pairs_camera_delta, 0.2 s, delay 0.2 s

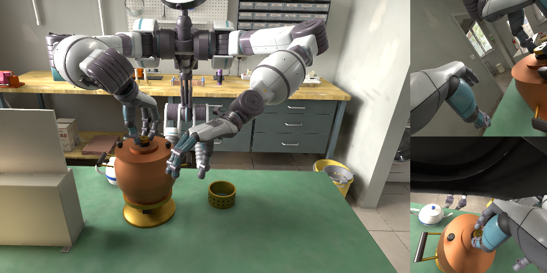R -193 -3 854, -2 90 43, 47 -37 80, 22, tips 22 34 153, 30 77 155, 5 77 155. L -45 92 739, -37 93 5, 59 19 78, 100, tips 21 2 153, 29 -118 155, 6 -118 155. Base. Camera 1482, 2 -90 -43

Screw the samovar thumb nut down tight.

R: position x=+2 y=+0 z=+1 rotation rx=-1.3 ry=+42.4 rz=+19.9 grip=-15 thumb thumb_x=+0 thumb_y=+14 thumb_z=-3 index index_x=-1 index_y=-9 index_z=-3 middle middle_x=+1 middle_y=-5 middle_z=-2 | L: position x=-1 y=+0 z=+0 grip=-1 thumb thumb_x=+0 thumb_y=+0 thumb_z=+0 index index_x=+0 index_y=+0 index_z=+0 middle middle_x=+0 middle_y=+0 middle_z=+0 | base forward=+0 left=+0 turn_left=+0.0
